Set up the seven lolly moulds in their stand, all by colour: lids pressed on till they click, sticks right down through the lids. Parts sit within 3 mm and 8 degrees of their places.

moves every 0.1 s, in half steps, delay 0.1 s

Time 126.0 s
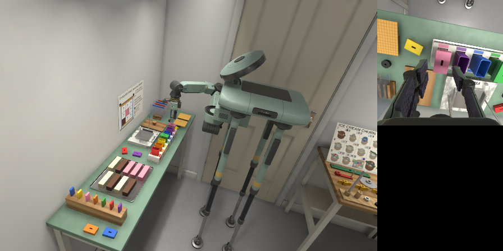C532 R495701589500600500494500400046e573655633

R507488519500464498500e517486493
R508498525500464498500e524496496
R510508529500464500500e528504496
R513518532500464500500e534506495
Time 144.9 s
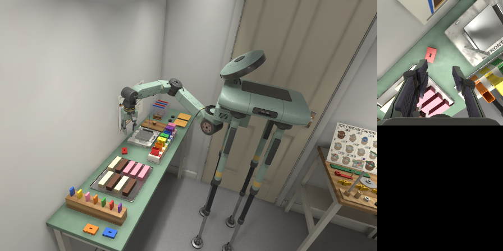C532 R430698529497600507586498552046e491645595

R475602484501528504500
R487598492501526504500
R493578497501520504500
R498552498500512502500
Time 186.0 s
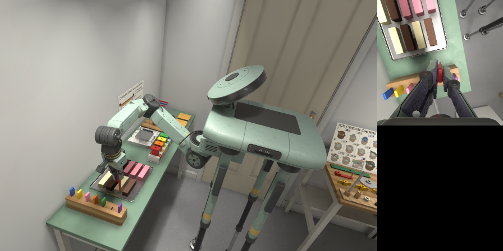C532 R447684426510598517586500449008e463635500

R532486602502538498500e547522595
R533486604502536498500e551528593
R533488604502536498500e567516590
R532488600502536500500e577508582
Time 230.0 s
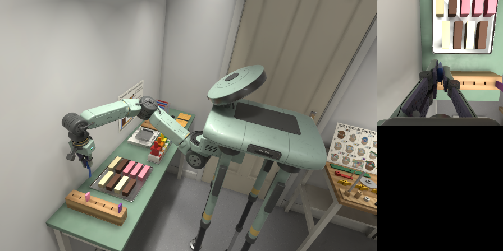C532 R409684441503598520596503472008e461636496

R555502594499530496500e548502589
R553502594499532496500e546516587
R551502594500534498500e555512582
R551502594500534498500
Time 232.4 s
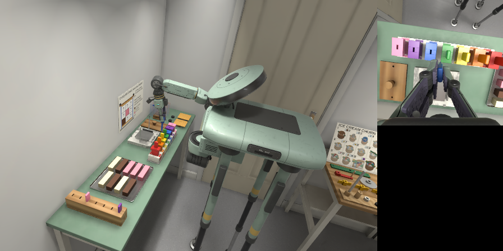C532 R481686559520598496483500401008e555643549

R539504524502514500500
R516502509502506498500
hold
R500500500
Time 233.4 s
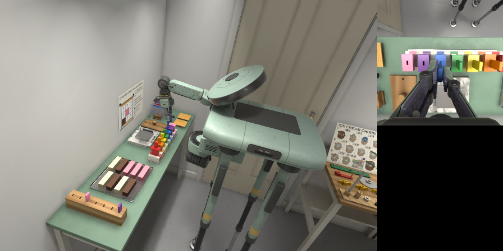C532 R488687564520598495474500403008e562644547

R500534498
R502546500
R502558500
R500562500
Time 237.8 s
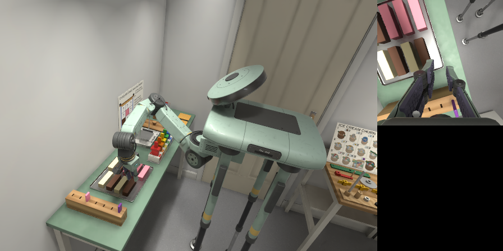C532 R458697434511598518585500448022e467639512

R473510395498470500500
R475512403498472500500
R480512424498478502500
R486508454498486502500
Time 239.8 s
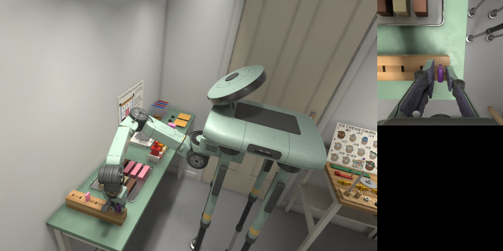C532 R451712405506598520597500474018e452647483

hold
hold
hold
hold
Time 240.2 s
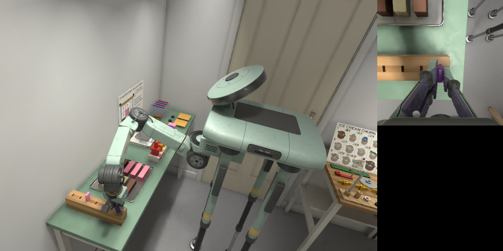C532 R451712405506598520597500474008e452647483

hold
R500498500
R500484500
R500462500
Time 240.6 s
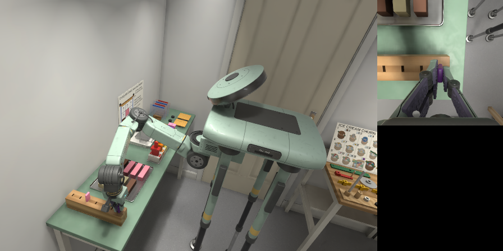C532 R451712405506598520597500474008e452647483

R500432500
R500410500
R500408502
R500420510
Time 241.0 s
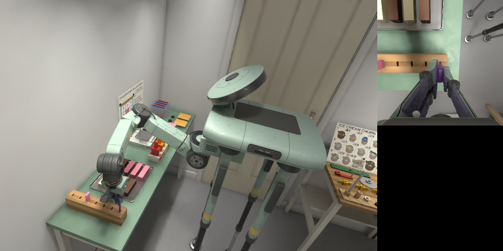C532 R451696405505598520597500474008e455641483

R503440538500508500500
R504462570500518500500
R507482594502524500500
R508494604502528500500
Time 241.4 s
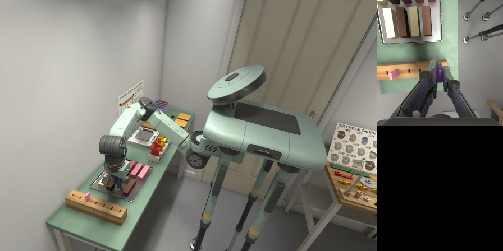C532 R452684419507598519593500464008e462634496

R509498608502528498500
R507500610502526498500
R508502612502528500500
R507502610500528500500
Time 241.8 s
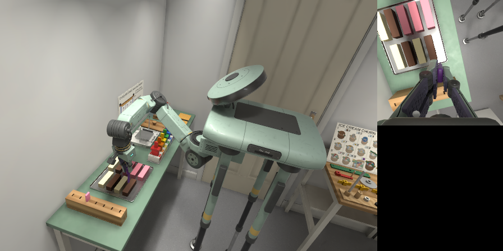C532 R453684440511598517585500448008e470635512

R507500610500528498500e566522588
R507500608502526498500e569522577
R507502610502526500500e576522572
R510502612502528500500e581522567
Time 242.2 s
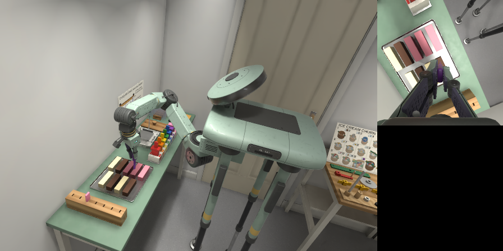C532 R455684463514598514573499431008e485638532

R509500610502528500500
R509500608502528500500
R510500612502528500500e592504540
R511500608502526500500e596490528
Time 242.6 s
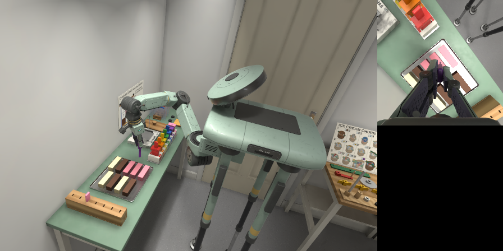C532 R457684487517598511556500417008e503644545

R515500607502526500500e587498523
R517502607500526500500e583506520
R520502610500528500500e587488507
R523500606502526500500e577486501
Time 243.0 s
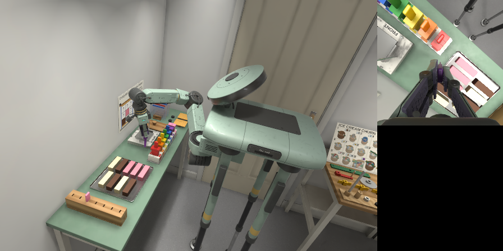C532 R461685511519598507539499408008e523644551

R525498605502526500500e565500503
R525500605502526500500
R527502607502528500500
R531500606502528500500e548500498
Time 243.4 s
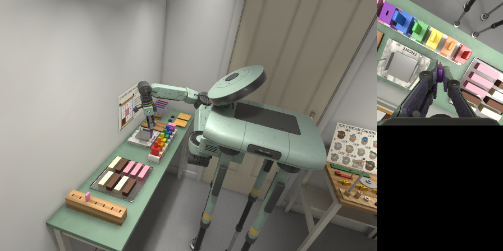C532 R466684534520598503519499402008e538643551

R535500604502528500500e546496494
R539502603502528500500e541496493
R544504600500528500500e541494491
R551504594500528500500e539496491
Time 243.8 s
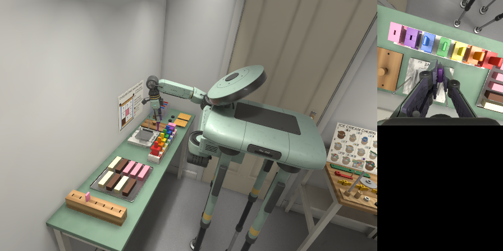C532 R474685557521598499498499400008e548644550

R563506580502528500500
R571508569502526500500
R561508546502520500500
R541506523502512500500
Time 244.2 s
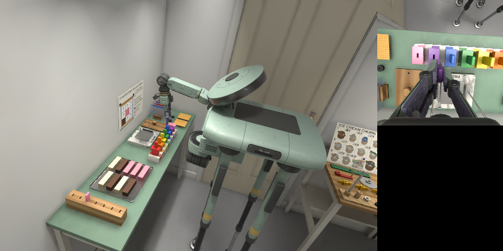C532 R488686573520598495478499403008e558644549

R520502511502506500500
hold
hold
hold
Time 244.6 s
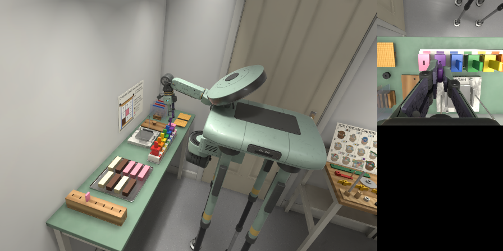C532 R492687576520598495474500404008e563645547

R500512500
R502524500
R502536500
R500546500
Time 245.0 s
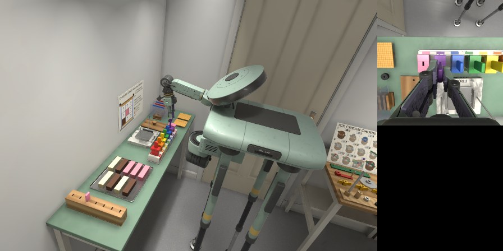C532 R492690576520598495474500403008e563646548

R498556500
R498562498
R498550498e505514503
R500534500e502500500
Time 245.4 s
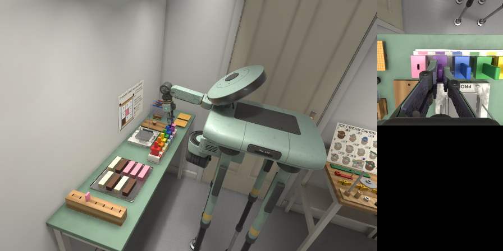C532 R492702575520598495474500403008e564651549

R502514500
hold
R500508500
hold
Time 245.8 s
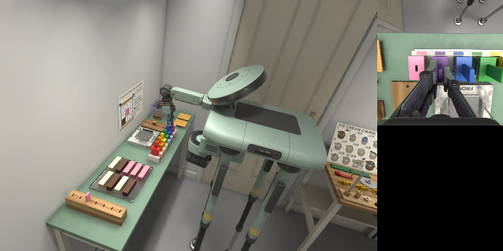C532 R492704575520598495474500403008e565651549

R500508500498500500514
hold
R500504500500500500500
hold
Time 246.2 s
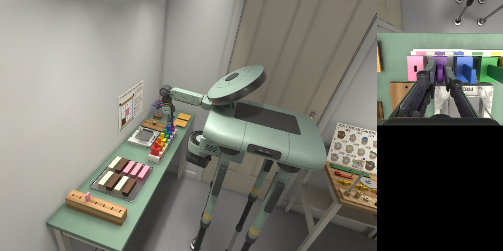C532 R492706575520598494474500403018e565651549

R500496500
R500484500
R500466500
R500442500
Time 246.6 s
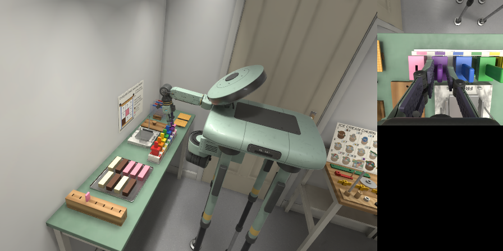C532 R492702575520598495474500403022e564650549

R500428498500498500500
R494440487500494500500
R485460472500488500500
R472478444500480500500
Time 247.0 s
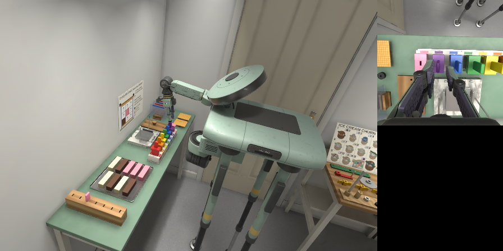C532 R491690573520598495477500403022e563645547

R461492420500474498500e479504508
R453500407500472498500
R453504407498474500500
R453506407498474500500
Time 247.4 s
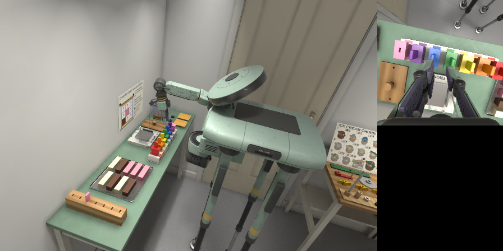C532 R482688556521598500496501400022e559644548

R453508407498474500500
R453508407498474500500
R453508407498474500500e439502511
R453508405498474500500e429506511
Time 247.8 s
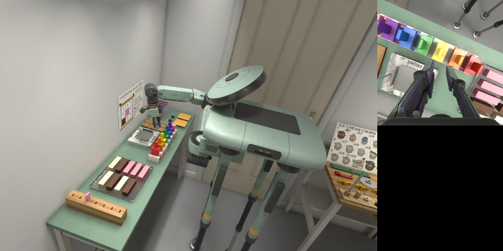C532 R472690536521598504516500401022e549642550

R453508405500476500500e426500505
R453508405500476500500e420492498
R453508405498474500500
R453508407498474500500
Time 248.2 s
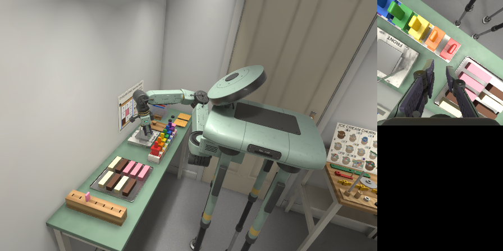C532 R462691515520598508534500406022e533641550

R453508407498474502500
R453508405498474502500
R453508409498474500500
R453508407498474500500
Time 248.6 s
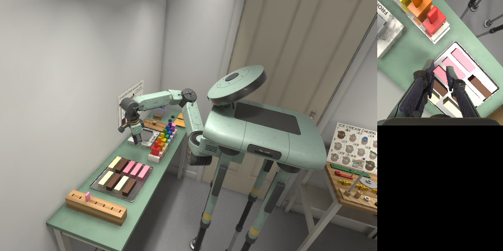C532 R452693495518598511552500415022e513639546

R453508407500476500500
R453508407500476502500
R453508407498474502500
R453508409498474500500
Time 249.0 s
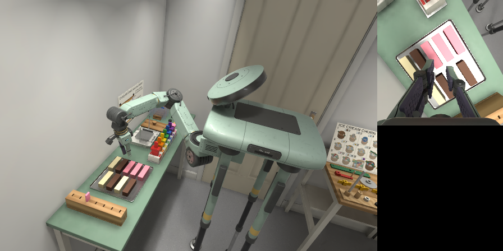C532 R441695474516598515567500426022e492638536

R453508405498474500500
R453508405498474502500
R453508407498474502500
R451508405500474502500
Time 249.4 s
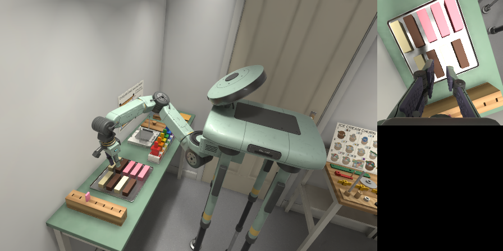C532 R431697454513598517581500441022e474639521

R451508405500474502500
R453508405498474500500
R453508409498474500500
R454508413498474502500
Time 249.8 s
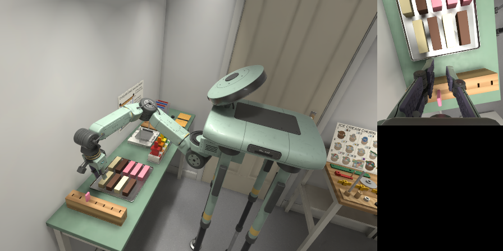C532 R421698433510598519591499458022e460642502

R454510415498476502500
R466510437500482502500
R479510461500486502500
R489504484
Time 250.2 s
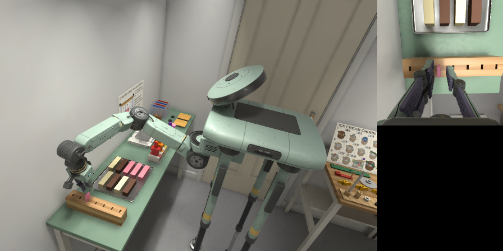C532 R413700416506598521596499473022e453646484

hold
hold
hold
hold
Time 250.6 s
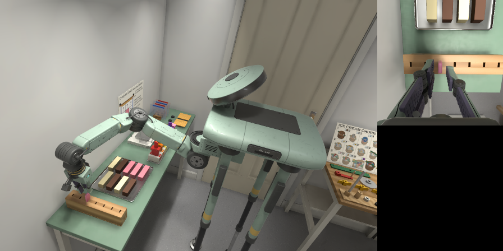C532 R412701415505598520597500474022e452646482

R500512500
R500524500
R498540500
R498548500
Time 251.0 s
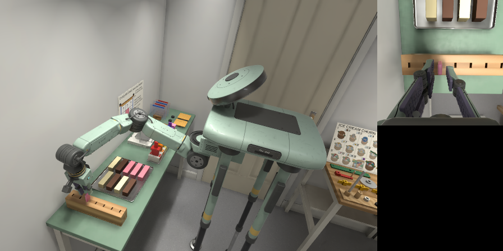C532 R412704415505598520597500474022e452647482

R500542500
R502530500
R500514502
hold
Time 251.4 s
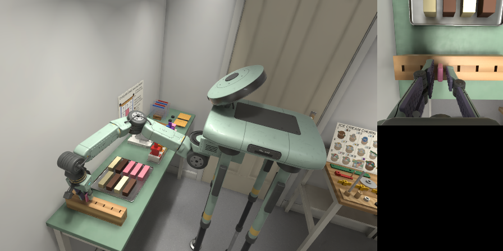C532 R412712415505598520597500474022e451651483

hold
R500500498500500500478
hold
hold
hold
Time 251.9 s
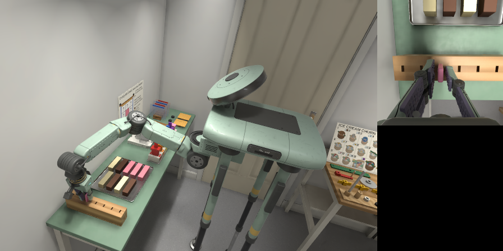C532 R412713415505598520597500474017e451651483

hold
hold
hold
hold
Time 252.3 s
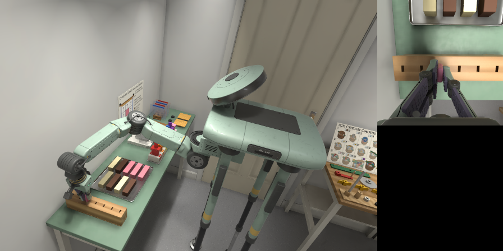C532 R412713415505598520597500474008e451651483

R500496500
R500482500
R500462500
R500432500
